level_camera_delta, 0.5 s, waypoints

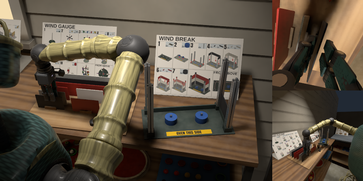R -437 948 1222, 0 100 0, -19 0 -98, 21. Base. Camera 1040, -2 61 80, 100 3 0

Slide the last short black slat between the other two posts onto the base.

R499509499500500500479 B500500500
